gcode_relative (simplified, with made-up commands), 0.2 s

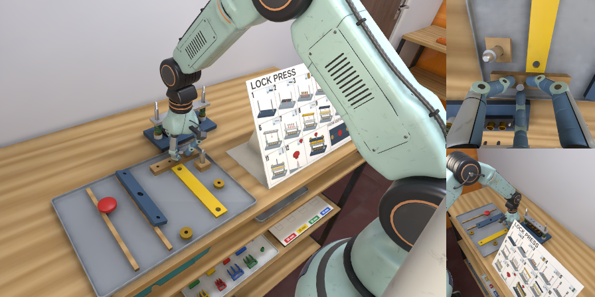R 538 78 38, 0 0 -100, 44 90 0, 24, tips 0 -20 147, 17 10 147, -17 10 147. Base. Camera -29 428 612, 57 -52 -64, -61 -79 9

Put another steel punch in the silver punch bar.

G91 G1 X0.0 Y0.0 Z-1.0 A0.0 B0.0 C0.0 S15.9
M100 (thumb) 0.0 6.1 0.0
M100 (index) -5.7 -3.0 0.0
M100 (middle) 5.1 -3.0 0.0
